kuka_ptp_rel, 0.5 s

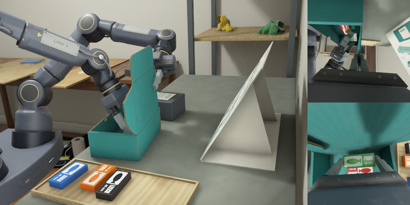R joints -50 38 -18 94 -36 42 60, 522 22 870, 50 -3 -87, -5 -100 1, 98. L joints 15 39 19 65 28 82 80, 561 118 969, -5 -86 -50, 100 -8 4, 7. Torso joints 359. Base. Camera 820 -832 1237, -25 92 -31, 97 24 -6

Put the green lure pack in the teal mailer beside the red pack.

R: PTP_REL {A1 1.02, A2 3.94, A3 -1.13, A4 0.63, A5 -0.95, A6 -4.84, A7 1.84}
R: GRIP(95.0)
L: GRIP(0.1)
